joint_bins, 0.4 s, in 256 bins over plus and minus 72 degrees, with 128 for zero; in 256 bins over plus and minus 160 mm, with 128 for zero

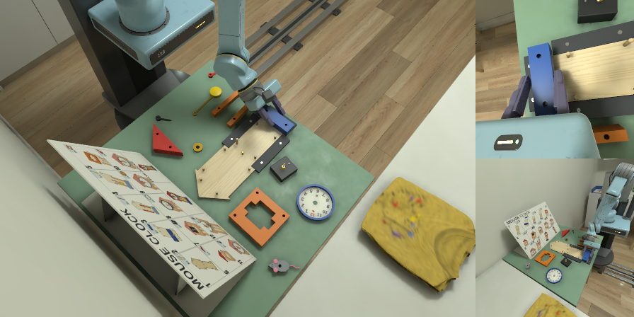R joints -10 46 -19 122 151 46 10, 630 -33 790, 77 0 -64, -1 -100 -1, 39. Torso joints 446. Base. Camera 917 -505 1610, -30 35 -89, 74 67 1

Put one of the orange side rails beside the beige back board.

128 126 128 128 127 127 129 167 128 128 128 128
